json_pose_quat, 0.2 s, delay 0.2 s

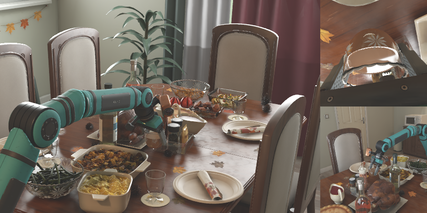R 1076 -68 861, 45 -10 -89, 22 98 0, 82. Camera -638 -995 1644, 84 45 -31, 48 -88 4
{"arm": {"position": [1.076, -0.068, 0.861], "rotation": [0.237, 0.107, 0.965, -0.024], "gripper": 0.082}}

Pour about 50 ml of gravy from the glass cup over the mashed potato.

{"arm": {"position": [1.000, -0.074, 0.928], "gripper": 0.072}}
